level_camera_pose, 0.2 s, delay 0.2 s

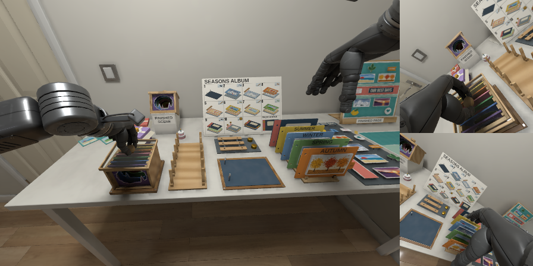R 291 110 316, 0 100 0, 11 0 99, 96, tips 15 -12 123, 21 106 124, 4 106 125, -13 107 122, -28 104 102. L -229 273 348, -7 99 11, 5 11 -99, 18, tips 16 -29 124, 24 -62 126, 7 -62 125, -11 -43 56, -22 -42 51. Base. Camera 416, -1 54 84, 100 2 0
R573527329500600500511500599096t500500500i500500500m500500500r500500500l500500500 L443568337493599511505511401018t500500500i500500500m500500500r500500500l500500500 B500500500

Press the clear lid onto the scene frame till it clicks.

L442570338496599511505511401003t501486496i499508498m500507496l501501501
